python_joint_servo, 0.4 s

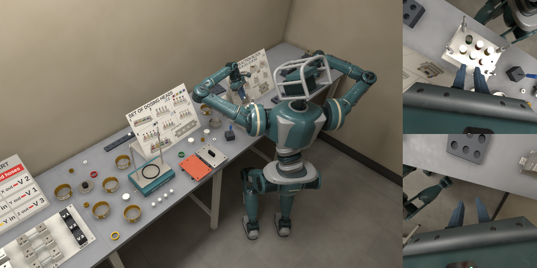R joints 119 55 -96 110 112 -101 -9, 400 -238 1005, 0 -1 -100, 91 -42 0, 27. L joints 125 61 -112 111 -44 86 102, 352 202 982, -26 -38 -89, -82 58 0, 19. Torso joints 282. Base. Camera -1059 616 2094, 70 -7 -71, -10 -99 0
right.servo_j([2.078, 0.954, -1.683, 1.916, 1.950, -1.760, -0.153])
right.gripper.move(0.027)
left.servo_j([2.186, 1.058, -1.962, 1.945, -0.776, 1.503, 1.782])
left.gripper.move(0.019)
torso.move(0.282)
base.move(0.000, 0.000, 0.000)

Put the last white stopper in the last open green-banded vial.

left.servo_j([2.115, 0.870, -1.912, 1.984, -0.740, 1.442, 1.687])
left.gripper.move(0.012)
base.move(0.000, 0.000, -0.001)
